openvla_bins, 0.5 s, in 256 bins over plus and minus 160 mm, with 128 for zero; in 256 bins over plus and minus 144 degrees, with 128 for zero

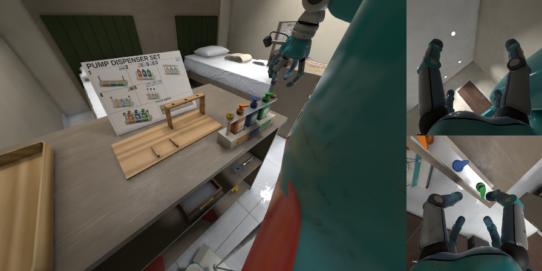R 276 -203 485, -5 66 75, 82 -40 40, 59, tips 0 -36 123, 36 0 123, 0 36 124, -36 0 123. L -185 -164 -240, 81 -35 -47, -3 78 -62, 126, tips 0 73 123, 73 0 123, 0 -73 123, -73 0 123. Base. Head -52 41. Camera 1178, 0 -75 -66

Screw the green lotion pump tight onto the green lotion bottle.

147 141 83 138 125 131 120 128 128 128 128 128 128 128 128 128 128 128 128 128 128 128 128 128 128 255 128 128 128 128 128 128 128 128 128 128 128 128 128 128 128 128 128
